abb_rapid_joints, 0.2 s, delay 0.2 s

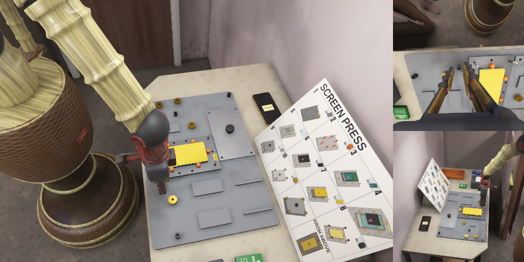R joints 16 20 33 94 0 33 -41, 555 -146 50, 0 0 -100, -42 91 0, 24. Torso joints 231. Base. Camera 716 -440 779, -12 56 -82, 97 24 2
MoveAbsJ [15.7,20.1,32.7,94.3,0.3,32.9,-40.7], vmax, fine, tool0;
g_MoveTo 24.2;
Set_torso [230.8];
Set_base [0.0,0.0,0.0];

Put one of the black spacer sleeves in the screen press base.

MoveAbsJ [15.7,21.2,33.5,93.9,0.3,30.9,-40.7], vmax, fine, tool0;
Set_base [0.1,0.0,0.0];
